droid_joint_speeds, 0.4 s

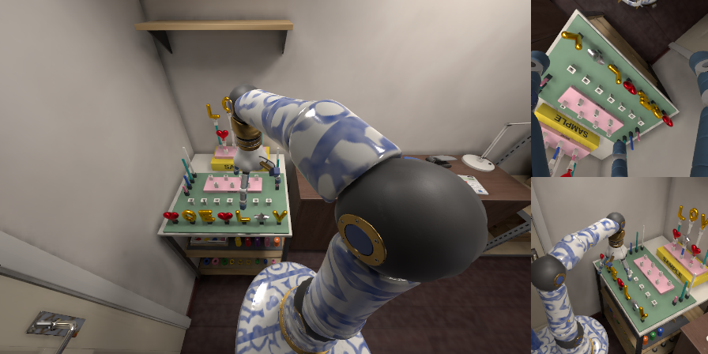R joints -11 -4 3 105 0 79 -76, 387 79 410, 0 0 -100, 0 100 0, 142, tips 0 -82 147, 71 41 147, -71 41 147. Torso joints 587. Base. Head -14 45. Camera 18 129 814, 69 -17 -71, -24 -97 0

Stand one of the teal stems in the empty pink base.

[0.00, -0.01, 0.00, 0.00, 0.00, 0.00, -0.01, 0.00, 0.000, 0.000, 0.000, 0.000, 0.000, 0.000, 0.000, 0.000, 0.000, 0.000, 0.075, 0.155, -0.147, 0.00, 0.00]
